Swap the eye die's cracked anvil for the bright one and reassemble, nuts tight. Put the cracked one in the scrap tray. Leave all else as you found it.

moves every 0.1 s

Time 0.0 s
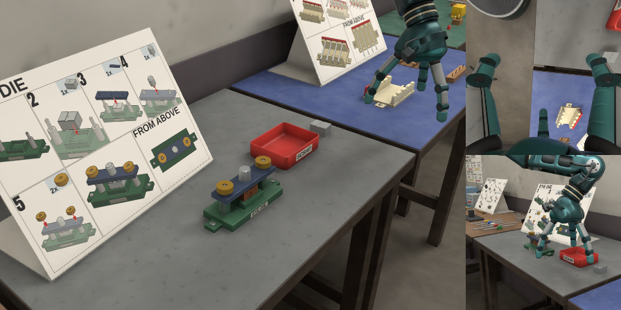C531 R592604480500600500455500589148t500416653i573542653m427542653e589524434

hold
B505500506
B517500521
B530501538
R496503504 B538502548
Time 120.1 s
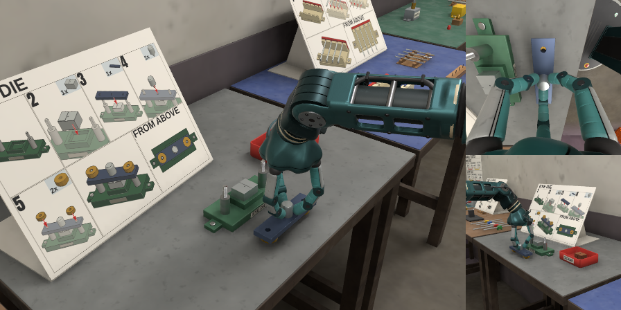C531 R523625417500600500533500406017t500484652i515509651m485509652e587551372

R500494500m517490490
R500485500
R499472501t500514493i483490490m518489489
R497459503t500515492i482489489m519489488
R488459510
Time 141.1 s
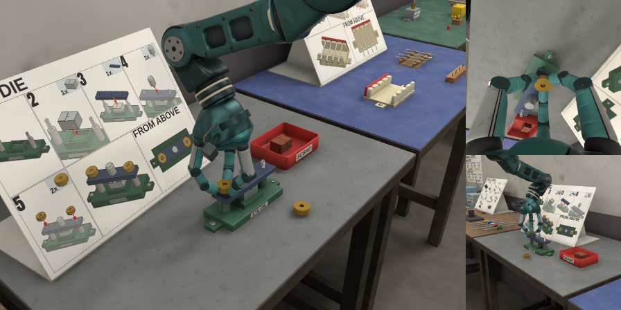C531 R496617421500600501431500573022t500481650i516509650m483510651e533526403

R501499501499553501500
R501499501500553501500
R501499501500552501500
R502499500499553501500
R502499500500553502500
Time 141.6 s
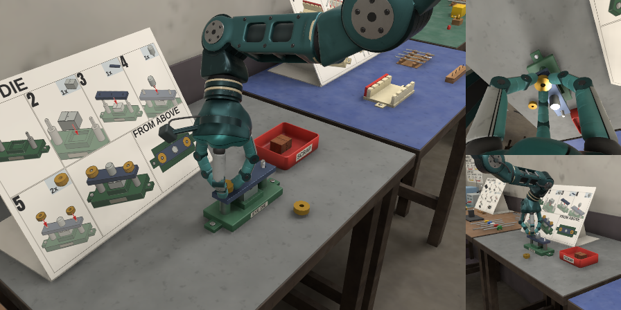C531 R497617421501600500523499597022t500480651i516509650m483510651e548537401

R502499500500553502500
R502499500500553501500
R501499500500553501500
R501499499501551501500
R501499499501543502500
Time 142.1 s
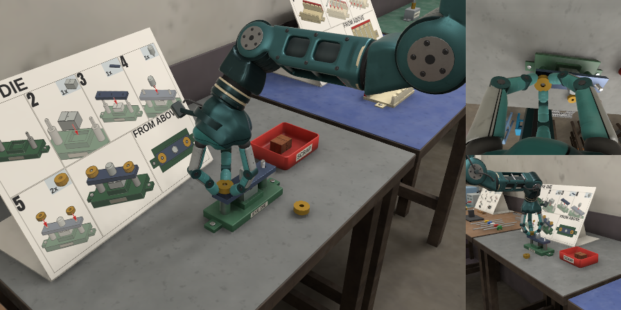C531 R497617422502600500592499538021t500480650i516509650m483510651e563546390

R501499499500533502500
R500499499500518501500
R500499499501506501500
hold
hold
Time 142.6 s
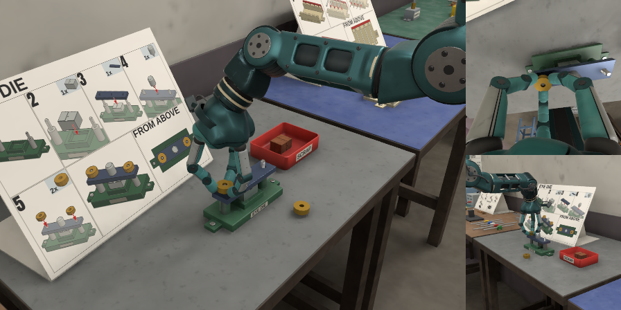C531 R497617421500600500599500516021t500481650i516509650m483510651e567548386

R500498499t500523487i471484479m530483478
R501497499t500508496i489494494m512494494
R501496499500499500500t500499500i500500501m500500501
R500496499500496500500t500499500i501500500m499501500
R500496499500487501500t500499500i501500500m499501500
R500496500500477501500t500499500i500500499m499501499
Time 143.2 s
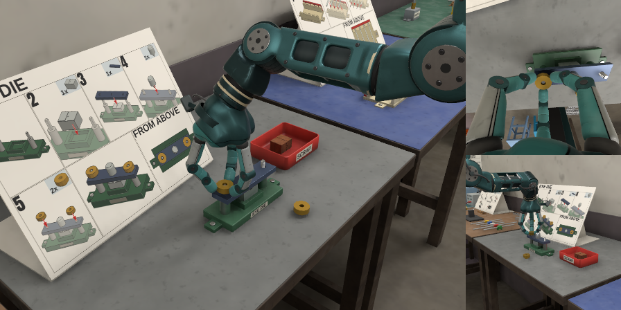C531 R497616421501600500596500530028t500477651i519511652m481511651e566548387

R500497500500464501500t500496500i504502499m496503500
R500498500500454500500t500494500i505503499m495503500
R499498501500449500500t500494501i506504500m495503501
R499499501500448500500t500497501i504502501
R499499500499449500500m498501501
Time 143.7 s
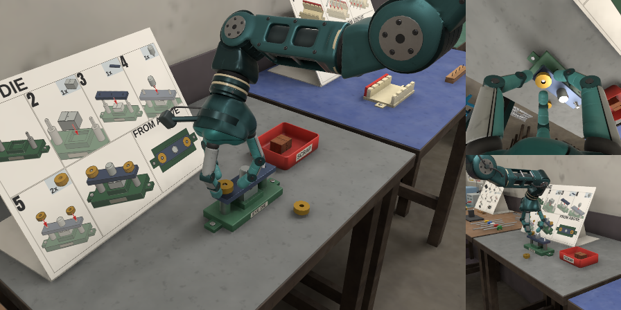C531 R497615421500600501537499593041t500471652i525515652m476514652e556543396

R499499500499449499500
R500499500500449499500
R500500500500449500500
R499500500500449500500
R499499500500449499500
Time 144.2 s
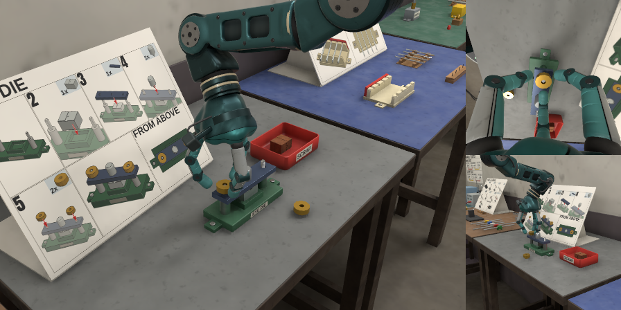C531 R497615421499600500445499583041t500471652i526515652m475514652e540532403

R500499500500449499500
R500499500500449500500
R500500499500449500500
R500500499500449500500
R499500499501449500500
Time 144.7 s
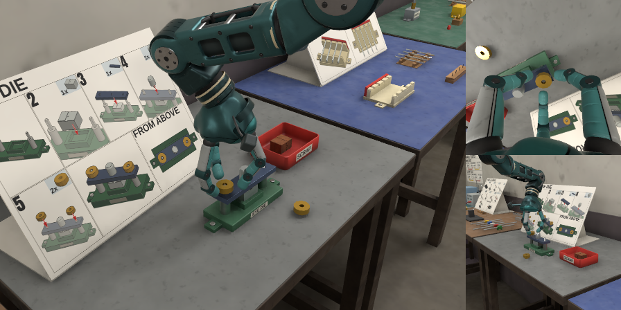C531 R497615421500600499400500502041t500471652i526515652m475514652e534529398

R500500499501449500500
R500500499501449500500
R500500500501449500500
R501500500500449500500
R501501499500449500500
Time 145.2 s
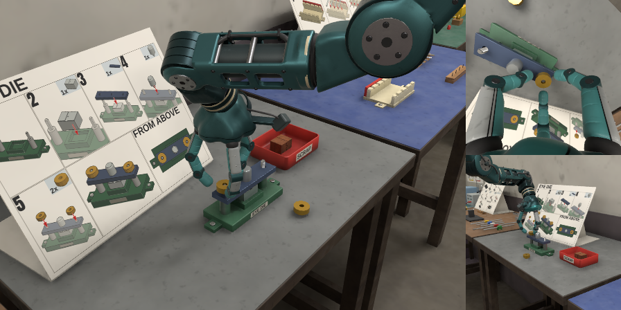C531 R497615421500600499442499419041t500471652i526515652m475514652e545540387

R501501499500449500500
R501502500501449500500
R500502500500449501500
R500502500500449501500
R500502500500450501500
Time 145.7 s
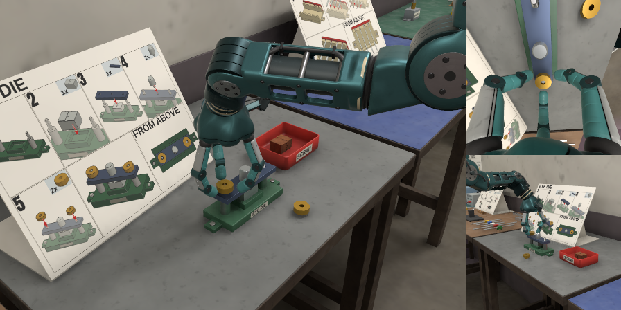C531 R497616421501600500534500406041t500471652i526515652m475514652e562547382

R501503500500452501500
R500502500500459501500
R500502500500468501500
R500502500500481501500
hold
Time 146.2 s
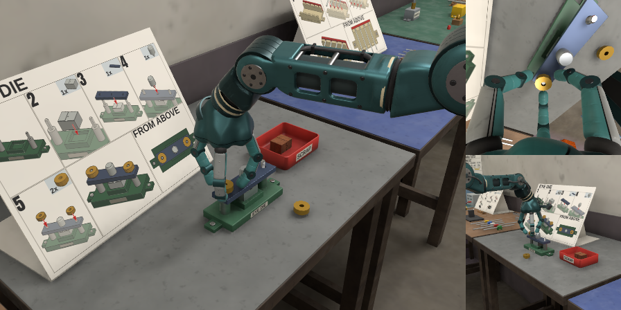C531 R497617421500600501580501440041t500471652i526515652m475514652e569549381

hold
hold
Rt500505500i496498500m504498500
R501500500500501499500t500510500i491495500m509495500
R501500500500502499500t500503499i496498499m504498499
R500500500500504500500t500514494i482490491m519489491
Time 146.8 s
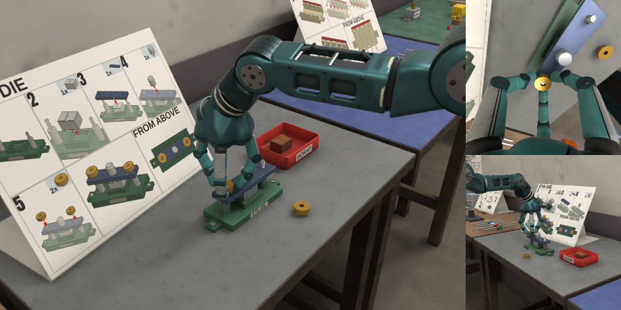C531 R497617421500600500579500438029t500477652i520511652m481511652e569549381

R500500500500514500500t500525487i470483480m530483479
R500500500500525500500t500522489i475485484m527485483
R500499500500537500500t500522489m526485483
R500499500500547500500t500523488i475485484m528484481
R499499500500551500500t500525486i474485482m530483479
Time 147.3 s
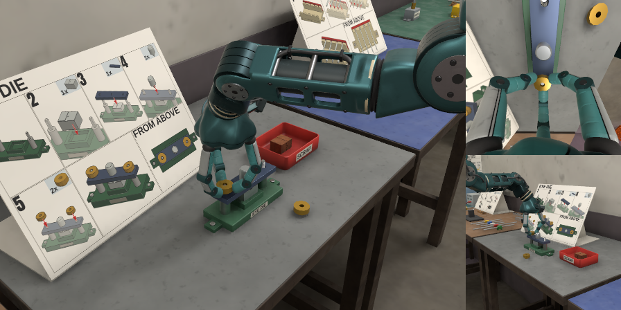C531 R497617421500600500527500404023t500479651i516509650m483510651e564548381

R499499501500551500500t500528484i470483478m533480475
R500499501500551500500t500531481i467481473m536479470
R500499501500551500500t500532480i465480471m537478468
R500499500500551499500t500531480m537478468
R500499500499551499500m537478468
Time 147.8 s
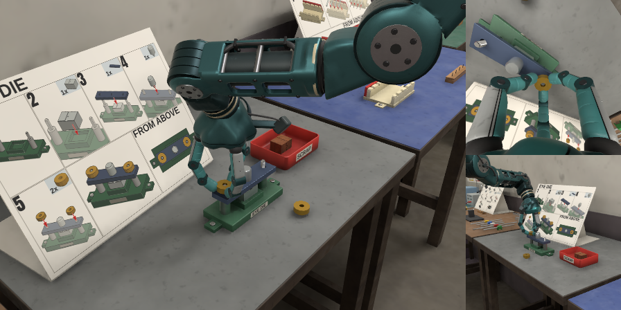C531 R497617421500600500436500423022t500480651i516509650m483510651e547541386

R500499501499551500500
R500499501500551500500
R500499500500551500500
R500499501499551500500
R501499501499552500500
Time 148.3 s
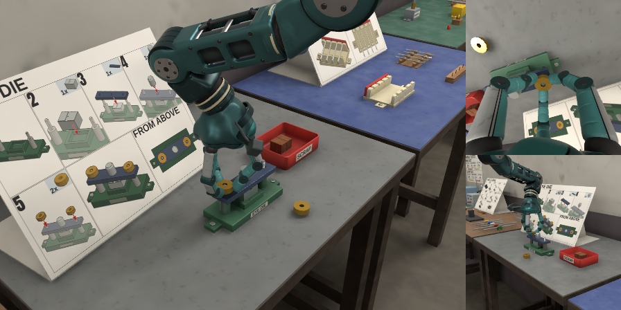C531 R497617421500600500400500509022t500480650i516509650m483510651e533529397

R501499500499552500500
R501499500499551500500
R501499500500551500500
R501499500500551500500
R501499500500551501500
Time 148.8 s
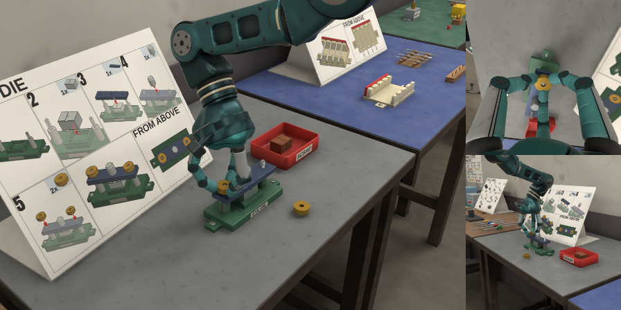C531 R497617421501600501450500587022t500481650i516509650m483510651e535528404

R501499500500551501500
R501499500500551501500
R501500500500552501500
R501499500500552501500
R501499500501551501500
